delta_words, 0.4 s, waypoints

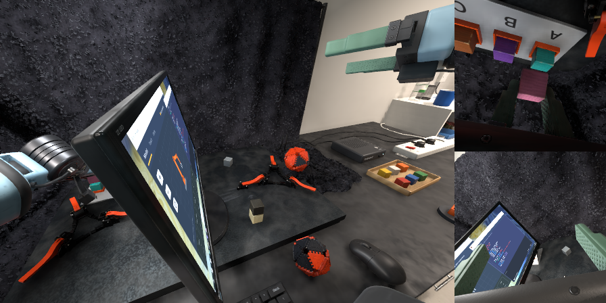R 212 5 351, -67 17 72, 74 26 62, 110. L -411 316 430, -33 67 66, -90 -2 -43, 29. Base. Head -31 29. Camera 1188, 0 48 87, 100 0 0

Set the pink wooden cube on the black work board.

R right 0 L right 90 near 121 cw 1 close 8 B500500500
